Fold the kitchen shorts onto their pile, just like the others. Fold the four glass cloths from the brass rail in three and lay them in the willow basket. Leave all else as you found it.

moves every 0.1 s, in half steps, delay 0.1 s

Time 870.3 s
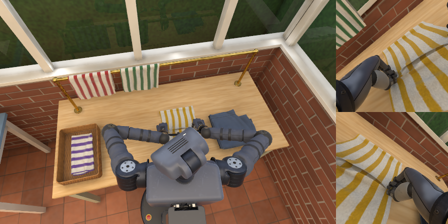C560 R557813397492599510487489599000t515536625i521550625m503549625r487547622l472549609e637739345 L505813389506599511512511401000t514464624i521451625m504451625r488453622l472451609e427747358

R502472500e504482503 L500470500
R500474500502500500500e506484501 L498474500
R500478500 L498478500502500500500
R502484500 L498482500
R502488500 L500488498
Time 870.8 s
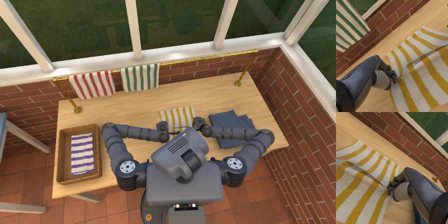C560 R557807397492599511487488598000t515536625i522550625m503549625r487547622l472549609e638736345 L505807389506599513512512401000t514464624i521451625m504451625r488453622l472451609e426744358

R502492500 L500494498
hold
hold
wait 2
R500504500 L500504500
R500508502 L500508502
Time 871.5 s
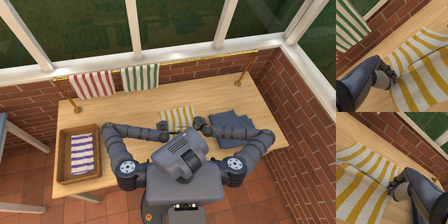C560 R558806397492599511488488598000t515536625i522550625m503549625r487547622l472549609e639735345 L505806389506599513512512401000t514464624i521451625m504451625r488453622l472451609e426744358

R500512502 L498512502e502498502
R498516504 L498516502498500500500
R498520504 L500518504
R498522504498500500500 L500520504
R498522504 L500522504
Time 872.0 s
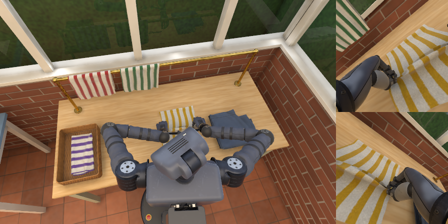C560 R557810398492599511487488598000t516538624i522551626m503548624r487547622l472549609e637738346 L505810390505599512512511401000t514464624i521451625m504451625r488453622l472451609e427745358

R498522504 L500522504
R498520504 L500520504
R500516502 L498518502498500500500
R500512502498500500500 L498514502
R500510502 L500508502
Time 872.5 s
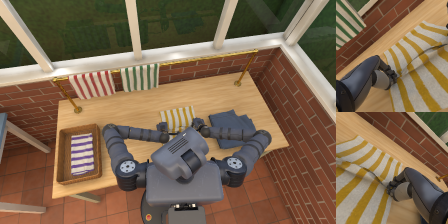C560 R557815399492599510487489599000t516538624i522551626m504547624r487547622l472549609e636740346 L505815391505599511512510401000t514464624i521452625m504451625r488453622l472451609e428747358

L500506502
hold
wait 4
Rt502529487i497482492m501497498r500504501l499504501 Lt505470486i498515493m500505497r499496501l499497501
R500506500498500498500t500505497i499504500m500513502r499519503l496516503 Lt503493497i500491502m499487502r498481503l496484503
R500506502494500499500t498477501i500530502m500531503r497535502l498534502 L498506500498500500500t501520501i500470502m499468502r499463502l498467502
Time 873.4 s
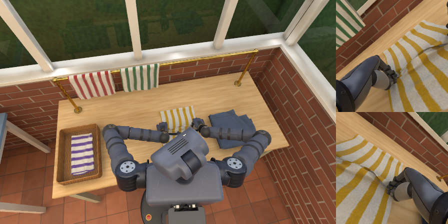C560 R557815399492599509488490599000t517538624i523552626m504550624r487552623l470554610e636740346 L505815391505599511512510401000t514463624i522450626m504449625r487447623l471447611e428748358

R500506502492500499500t498467500i499534500m500534502r499535499l500532500 L498504502496500498500t501532501i500466501m500467501r500465499l501466499
Rt499466501i498531498m501529500r501523498 L498502502496500498500t500537501i499471499m501474499r502478497l502479498
R500506498496500498500t500474498i498518496m501522497r502511498l502511497 L500504500494500501500t500531498i499484498m501485498r501491497l502490497
R500508498496500498500t500481498i499507498m500510498l502507498 Lt500523496m500493499r501496499l501493498
R500508498496500500500t500486498i501501500m500503500r501502499 L502506500496502498500t500516497m500497500
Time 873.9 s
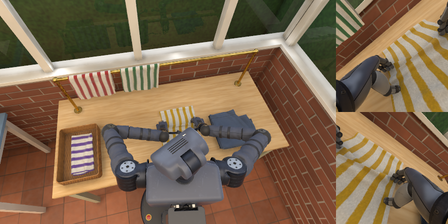C560 R557815399493600505488494599068t515506624i520589625m504589624r487588622l471587610e635739348 L505815391506600507512507401069t515497624i521413626m504412625r487413622l472414610e427747358

Rl501503499 L500504500t500503500m500501500r500502500l501498499
R500504498498498500500t500505501i500495501r500495500l501495500 Lt500483503i500505500m500504500r500505500l500503500e500494504
Rt500517502i500492501m500498501 L500500500498500500500t500468502i500512500m500507500
Rt501526501i500489500m500496500 Lt501456497i500518499m500510499
R502504502t501524500i500490500m500495500r500498500 Lt502468496m500509499r500504500l500503500
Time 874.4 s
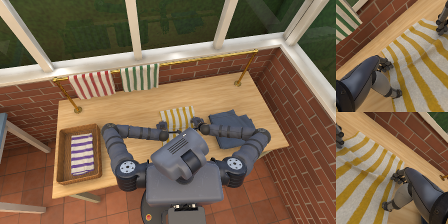C560 R557816398492600502487497599060t515509625i521582626m504587625r487584622l473585609e635739348 L505816391506600504512504401043t515479624i521423626m504418625r488416622l472414609e427746358

R502506502500500498500t500515499i500493499m500495500r500496500l500497500 L500504502500500500500t501484496i500511498m500512499r500511500l500511500
Ri500494499m500493500r500491500l500492500 Lt500499500i500507499m500511500r500516500l500516500
R500504500500500500500i500495500m500493500r500489500l500490500 Lt499506502i500503500r500514500l500514500
Rt499499500i500497500m500494500r500491500l500492500 Lt499507502m500505501r500510500l500509500
R500504500498500500500i500498500m500495500r500494500l500494500 L500500502498500500500i500500501m500503501r500506500l500506500
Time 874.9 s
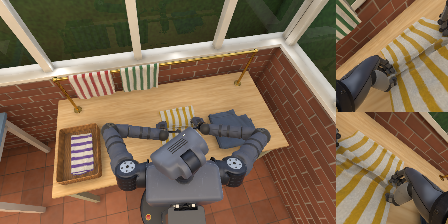C560 R557816399493600502487497599037t516524624i521572625m504579625r487574622l473576609e635738348 L505816391506600504512504401019t516467622i521434624m504432624r488432622l472431610e427746358

Rr500496500l500496500e498494504 Lt499504501r500504500
R500504498t499498500 Lr500503500l500503500
Rr500498500l500498500 Lt500502501m500501500r500503500
Lm500501500l500502500
Lt500501500
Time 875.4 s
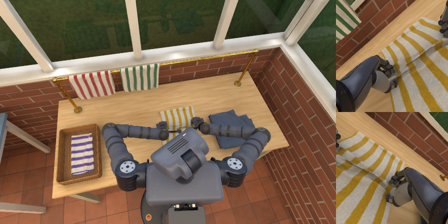C560 R557816399493600502487497599037t515522624i521571625m504576625r487568622l473570609e635738349 L505816391506600504512503401022t515471624i521434625m504435625r488439622l472437610e427745358

Rt500498500 Lm500501500r500501500
Rt500498501 Ll501501500
R500504498498500500500 L500500500498500498500
hold
Rr500499500 L500502500500500500500t500501500
Rm500498500l500499500
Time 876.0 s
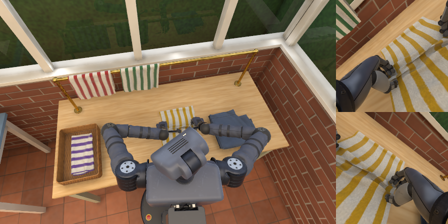C560 R557816399493600501487498599037t515522624i521571625m504576625r487568622l473570609e635738349 L505816391507600503512502401022t515472624i521434625m504436625r488440622l473438610e427745358

hold
R500504498500500500500 L500500500
R500502496508500501500r500502500l500501500 L500498504508500501500t500503501i500498501m500498501r500497500l499497500
R502500496518502502500i500502500r500505500l500505500 L499496508518498502500t500505501i500495501m500494501r500490500l500491500
R503500492523502503500i500503500r500507500l500507500 L502494500522498501500t500507501i500493500m500491500l500488500
R503500488523502503500 L501496492523498503500r500490500
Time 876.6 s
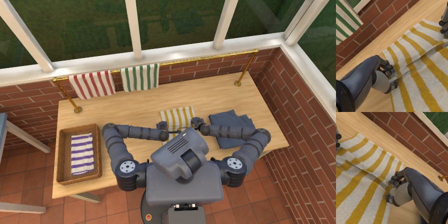C560 R557815399492599512488487598037t515521624i521572625m504574625r487572622l473574609e636740346 L505815392506599514512513402032t515477624i521430626m504430626r488432622l473430610e428747358

R502500486521502504500 L501498488519498504500r500494500l500493499
R502500484516502502500t500497500 L502498486514498502500t500502500r500496500
R502502480512500501500t499496500 L504500481510500501500t500502500l500498500
R503502477508500501500t499495500 L504500479508500501500e506506499
R503502475i500500501 L504500479t500503500e506504501
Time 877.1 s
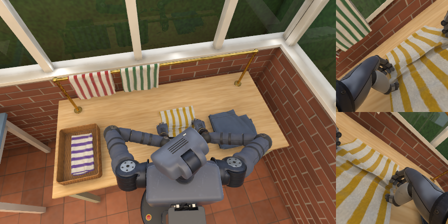C560 R558814395490596525489474596037t515522624i521574625m504574625r487574622l473576609e638744341 L505814388504596526513525404037t515479624i521427625m504426625r488426622l473423609e430751357

R503502475t499495501 L504502479
R503504475t500495501 L504502479
R503504475 L501502478
R503504475t500495501e507498493 L503502477
R503504475e505496495 L504502479
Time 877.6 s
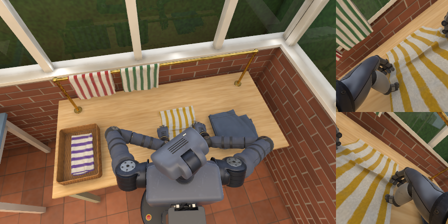C560 R558814390490596525489474596038t515521624i521574626m504574625r487574622l473576609e640744338 L506814383504596527513526404038t515479624i521427625m504426625r488426622l473423609e431753356

R503504477498500500500t500494501 L504502481498500500500t500503500
R503506477496500498500 L502502482496500498500
R504506481494500499500 L502502484494500499500
R502506486494498499500 L501502490
R503506490494498499500t499494500 L501502494496500500500t499503501
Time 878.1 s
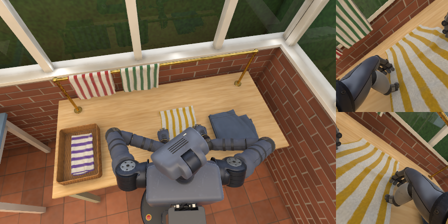C560 R559814385491597522489477597038t515521625i521574626m504574625r487574622l473576609e641743337 L507814378504597524513523404039t515480624i521427625m504426625r488426622l473423609e431754355

R501506492 L502502496496500500500
R501506494498500500500 L502502498
hold
Rt499494501
L500502500
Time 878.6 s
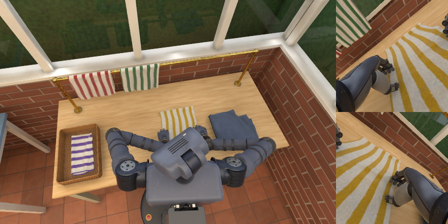C560 R559814384491597520489479597039t515520624i521574626m504574625r487574622l473576609e641743337 L507814377504598522513521403038t515480624i521427625m504426625r488426622l473423609e431754355

R500504498 Lt500503500
R498502502498500500500 L500500500498500498500
R499500506496500500500 L500498502496500498500
R497498510494500499500 L501494506496500498500
R496496515494498499500 L501492506494500499500t501500500e499488508
R496494519492498499500 L501494506492500499500t501498500
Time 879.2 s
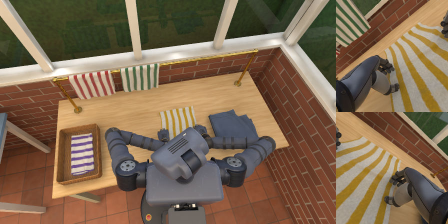C560 R559814386491598515488484598044t514515625i521574626m504574625r487574622l473576609e641742339 L507813378505598517513516402041t515482624i521427625m504426625r488426622l473423609e430753356

R498496516490500499500t501503500 L501496508490500499500
R498498514490500497500t501505499 L499498510488500499500
R497500510488498497500 L497502510488500499500t500499500
R499504506490498499500 L499506506490500499500
R498508504492500499500t500501500 L498510502492500499500
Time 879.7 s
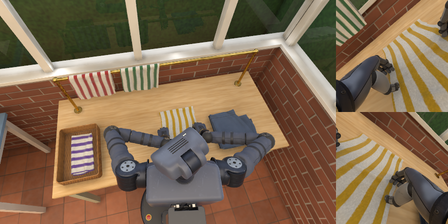C560 R559814389492600506487493599039t515520624i521574626m504574625r487574622l473576609e639739342 L507814380506600508514507401039t515480624i521427625m504426625r488426622l473423609e429751356

R500510500494500499500 L500512500494500499500
R500510500496500500500 L500510500
R500508500498500500500
L500502500
hold
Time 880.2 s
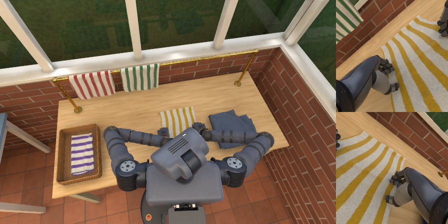C560 R558816389493600503487496599039t515520624i521574626m504574625r487574622l473576609e639740343 L507816379506600505514504401038t515480624i521427625m504426625r488426622l473423609e429751356

hold
Rt500505500i500493499m500496500r500494500l500495500 L500502502t500495500i500505500m500505500r500506500l500504500
R500504502 L500502504
R501504506i500494500m500496501r500494500l500495500 L499502506t500495500i500505500r500506500l500504500
R499504508t500504500i500496500m500496500r500494500l500495500 L499502508t500495500i500505500m500505500r500506500l500504500
R499504508t500504500i500496500m500496500r500494500l500495500 L499502508t500496500i500505500r500506500l500504500
R501504506502500500500t500504500i500495500m500495500r500494500l500495500 L499502508502500500500t500496500i500505500m500505500r500506500l500505500
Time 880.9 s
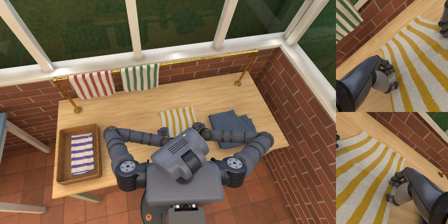C560 R558816390493600503487496599027t515524624i521565625m504567625r487565622l472568609e638740344 L507816381506600505514504401025t515474625i521435625m504434625r488435622l472430609e428751356

R501504506t500505500i500496500m499495500r500494500l500495500e497498504 L499502506t500495500i500505500m500505500r500506500l500505500
R501504506t500505500i500495500m499495500r500494500l500495500e497498504 L499502506502500500500t500495500i500505500m500505500r500506500l500505500
R501504508502500500500t500505500i500495500m500495500r500494500l500495500e498500502 L499502506504500500500t500495500i500505500m500505500r500506500l500506500
R501504508504500500500t500505500i500495500m500495500r500494499l500495500e498504500 L499502508t500495500i500505500m500505500r500506500l500506500
R501504508t500505500i500495500m500495500r500494499l500495500e498504500 L499502506504500502500t500495500i500505500m500505500r500506500l500506500
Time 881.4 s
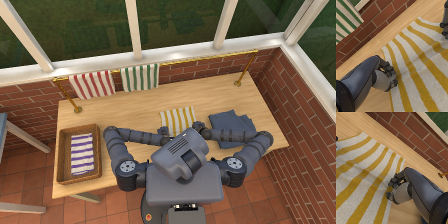C560 R558816391492600504487495599015t516530625i521558625m504561625r487557622l472561609e638739344 L507816382507600507514506401012t515468625i521441625m504440625r488444622l472437610e428751356

R501504506504502502500t499505500i500495500m500495500r500494500l500495500e498504500 L499502508t500495500i500505500m500505500r500506499l500506500
R499504506504502502500t499505500i500495500m500495500r500495500l500494500e498504500 L499502506504500502500t500495500i500506500m500505500r500506499l500506500
R499504506506500501500t499506500i500494500m500495500r500495500l500494500 L499502506506500501500t500495500i500506500m500505500r500505500l500506500
Rt500506500i500494499m500495500l501494500 L501502506t500494500i500506499m500505500r500503500l500506500
R500506504504500500500i500494499m500495500l501495500 Lt500494500i500506498m500505500l501505500
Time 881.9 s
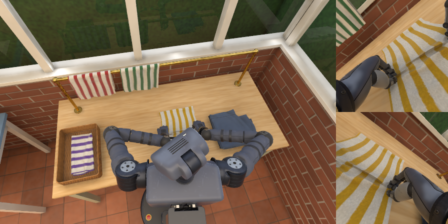C560 R558815393492599508487491599003t515535625i521552626m504553626r487548622l472552609e638740344 L507815384505599511513511401000t515463625i521449626m504449626r487453622l472448610e429751356

Rt500502499m500494499 L500504504t500496499i500504499m500501500
Rt501512497i499494498m500497498 Lt502482494i499511496m500504498
R502508500t502526490i498489495m501494496 Lt503470486i498518492m500508495
Rt504539483i498483492m501491495 Lt505461479i497522489m501510494
Rt505541480i498480490m501489494
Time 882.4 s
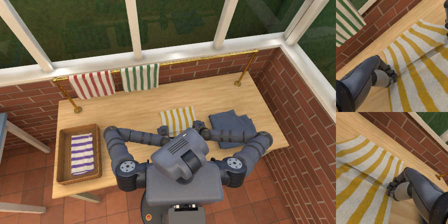C560 R558815393492599509487490599000t515536625i520550625m504551626r487547621l473549609e638740344 L507815384505599511513511401000t515461625i521450626m503451625r487453621l473451610e429751356

Lt505462480
hold
Ri497479490m503490495
hold
hold
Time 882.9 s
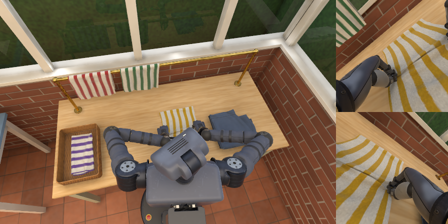C560 R558815393492599510487489599000t515540625i522550625m504551625r487547621l473549609e638740344 L507816384505599512513511402000t516461625i522450626m506451625r487453621l473451610e429751356

Rt505537481
hold
L500502500
R502504500 L500500500
R502500500 L500494502
R502494502m499489494 L500488502e499488506
R502486500 L500484500
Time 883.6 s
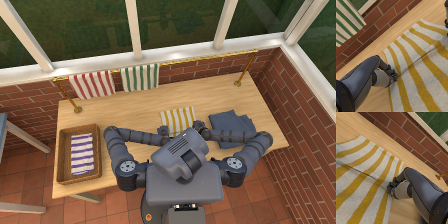C560 R558815393492599509487490599000t515540625i522549625m506551626r487547621l473549609e638740344 L507815384505599511514511401000t516461625i522449626m506450625r487453621l473451610e429750357

R502480500 L500480498
R502478500i497479490 L498478500
R500478500t506533482 L498476500
R500478500 L498478500
R502478502 L498478500
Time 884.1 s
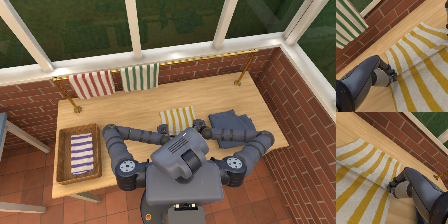C560 R558809393492599509487490599000t513545624i521547624m501550625r487547621l473549609e639737344 L507809384505599511513511401000t516460625i523449626m506450625r487453621l473451610e428748358

R504478500 L498478500
R504480500 L498480498
R502484502 L498484498
R502488502 L496490500e498490504
R502492502 L496494500e498490504
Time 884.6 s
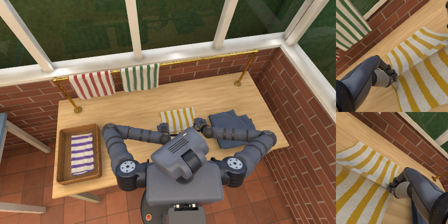C560 R558804393492599509487490599000t513545624i521547624m501550625r487547621l473549609e640735343 L506804384506599511514511401000t516460625i523449626m506450625r487453621l473451610e427745358

hold
hold
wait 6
R504500502 L498498500
R504492502502500500500 L498490500
R502482504 L498482502502500500500
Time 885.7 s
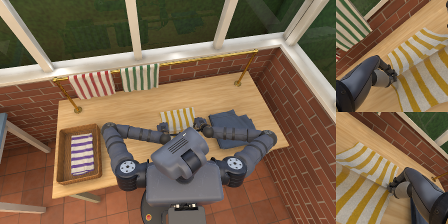C560 R558803393491599509487490599000t513545624i521547625m501550625r487547621l473549609e640735343 L506803384506599511514511401000t516460625i523449626m506450625r487453621l473451610e427744359

R503468506504498502500 L497470504504500500500
R503458506506498503500e512474497 L497458506506500499500
R501448508506498503500e512472497 L497448508506500499500
R501442512506496503500 L495442511508500499500
R502440514506496503500 L495440513508500499500e493468509
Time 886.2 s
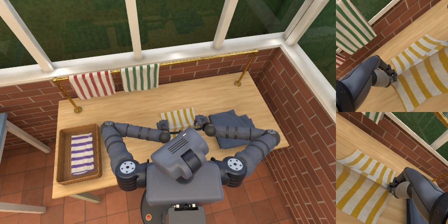C560 R558793395489598514486485598000t513545624i521547625m501550625r487547621l473549609e643729342 L506793386507599516514515402000t516460625i523449626m506450625r487453621l473451610e425740360

R502440516506496503500 L496440515508500499500e493466509
R502440516506496503500 L498440514508500497500e495468507
R502440516506496503500 L498442516508500497500
R502440518508498503500 L496442517508500499500
R502442518508498503500 L496442517508500499500
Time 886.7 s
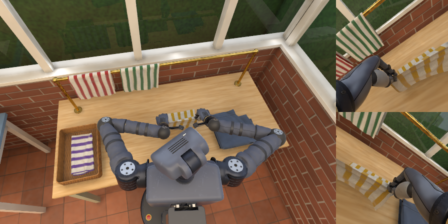C560 R558777399485597519483479596000t513545624i521547625m501550625r487547621l473549609e646723340 L506777391509597523514522403000t516460625i523449626m506450625r487453621l473451610e424732362

R502442520508498503500 L498442518510500499500
R503444522510498503500 L498444520510502501500e497466506
R503444522511500505500 L496444521510502501500e493464505
R501444524511502505500 L497444523512502501500e492468503
R501444526512502503500 L499444522512502501500e494472503
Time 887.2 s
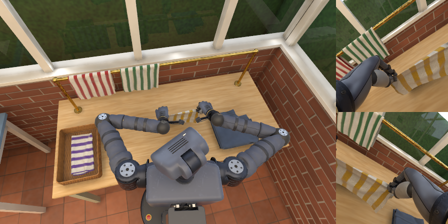C560 R557760405481594528483469593000t513545624i521547625m501550625r487547621l473549609e647718339 L505760397510594532513531406000t516460625i523449626m506450625r487453621l473451610e423724363

R501446528512500503500 L499446524512502501500e496472502
R503446528512500503500 L499446526512502501500e494474501
R504446530510500503500 L499446528512502501500e494470501
R504446532510500503500 L499446528512502501500
R504448534512502503500 L499448528512502501500
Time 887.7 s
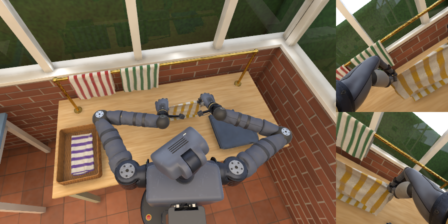C560 R558746413478590537483459590000t513545624i521547625m501550625r487547621l473549609e647715340 L506746404510590542511541409000t516460625i523449626m506450625r487453621l473451610e422717364

R502446534512502503500e497482506 L500448532512502501500e500488500
R502448536512500503500e497480506 L500448532512504501500e496474498
R505448538512500503500 L502448532512504499500
R505450538511502505500 L502450532512502499500
R504454536511502505500 L500454532510502501500
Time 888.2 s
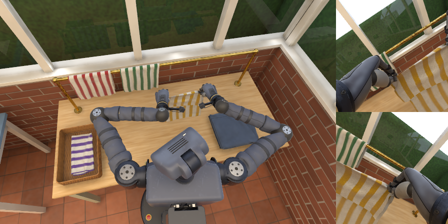C560 R558734422476586546485450585000t513545624i521547625m501550625r487547621l473549609e645711342 L506734412511586550508549413000t516460625i523449626m506450625r487453621l473451610e422711364

R504460532510500503500 L502460530510502501500
R503470526508500501500 L501470522
R502478518 L500480514506502499500
R503488510 L499488508
hold
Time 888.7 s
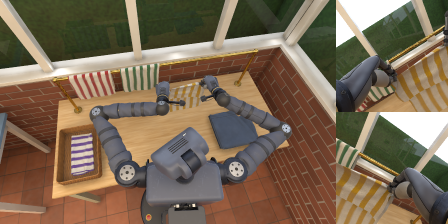C560 R558725429475582551486445582000t513545624i521547625m501551625r487547621l473549609e644709344 L506725418512582555507555417000t516460625i523449626m506450625r487453621l473451610e422709363

hold
hold
hold
hold
hold
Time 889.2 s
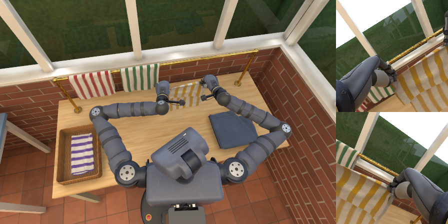C560 R558725429474582551486445582000t513545624i521547625m501551625r487547621l473549609e644709344 L507725418512582556507555417000t516460625i523449626m506450625r487453621l473451610e422709363

hold
hold
hold
hold
hold
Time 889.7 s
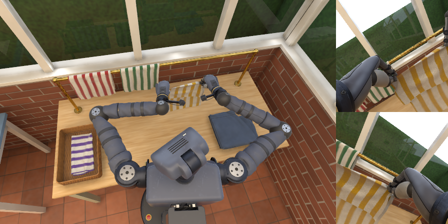C560 R558725429475582551486445582000t513545624i521547625m501551625r487547621l473549609e644709344 L506725418512582556507555417000t516460625i523449626m506450625r487453621l473451610e422709363

hold
hold
hold
hold
hold
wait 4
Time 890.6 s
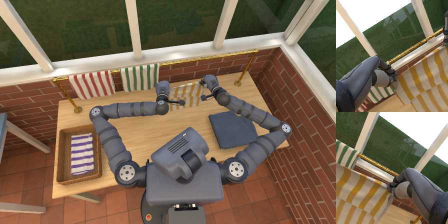C560 R558725429475582551486445582000t513545624i521547625m501551625r487547621l473549609e644709344 L506725418512582556507555417000t516460625i523449626m506450625r487453621l473451610e422709363

hold
hold
hold
hold
hold
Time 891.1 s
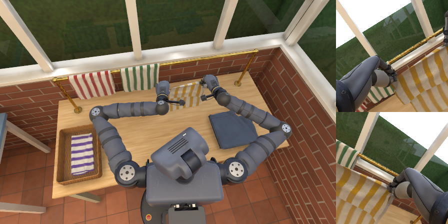C560 R558725429475582551486445582000t513545624i521547625m501551625r487547621l473549609e644709344 L506725418512582556507555417000t516460625i523449626m506450625r487453621l473451610e422709363

hold
hold
hold
hold
hold
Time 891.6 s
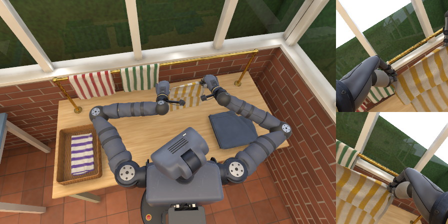C560 R558725429475582551486445582000t513545624i521547625m501551625r487547621l473549609e644709344 L506725418512582556507555417000t516460625i523449626m506450625r487453621l473451610e422709363

hold
hold
hold
hold
hold
hold
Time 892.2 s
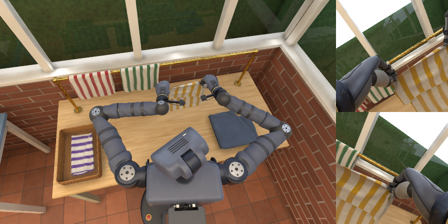C560 R558725429475582551486445582000t513545624i521547625m501551625r487547621l473549609e644709344 L506725418512582556507555417000t516460625i523449626m506450625r487453621l473451610e422709363

hold
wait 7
R502498500 L498496498
R502496500 L498490498
R502492502 L500484500
R502490502 L500478500
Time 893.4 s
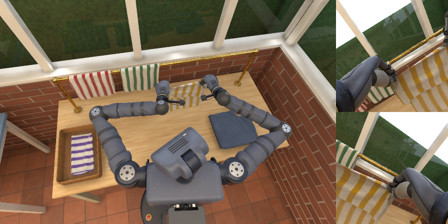C560 R558724429474582551486445582000t513545624i521547625m501551625r487547621l473549609e644709344 L506723418512582556507555417000t516460625i523449626m506450625r487453621l473451610e422708364

R502490502 L500476500e504478500
R502490500 L498476500e500480498
R502490500 L498480498
R500494500 L498486498
R500496502 L498492500
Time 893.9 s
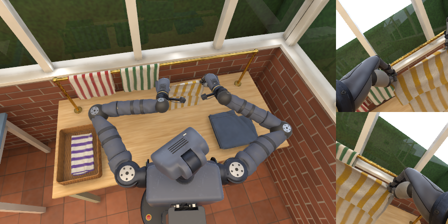C560 R558722429474582551486445582000t513545624i521547625m501551625r487547621l473549609e644708344 L506718418512582556507555417000t516460625i523449626m506450625r487453621l473451610e422704363

hold
hold
hold
hold
hold
